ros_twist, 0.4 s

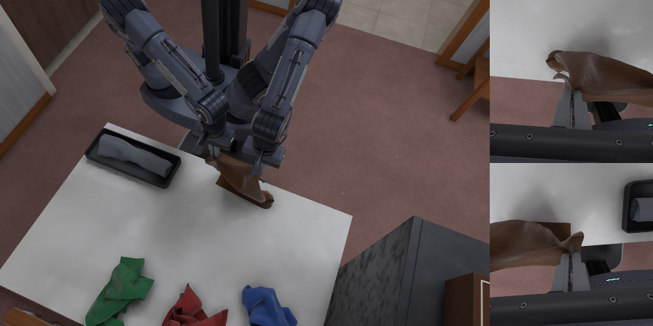R 319 163 1010, 0 0 -100, -1 -100 0, 3. L 318 313 1011, 0 0 -100, 0 -100 0, 3. Base. Camera 799 403 1940, -45 -13 -88, -36 93 5

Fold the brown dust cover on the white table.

right_twist: {linear: {x: 0.073, y: -0.049, z: -0.053}, angular: {x: 0.00, y: 0.00, z: 0.00}}
right_gripper: {position: 0.000}
left_twist: {linear: {x: 0.072, y: -0.047, z: -0.056}, angular: {x: 0.00, y: 0.00, z: 0.00}}
left_gripper: {position: 0.001}
cmd_vel: {linear: {x: 0.000, y: 0.000}, angular: {z: 0.000}}
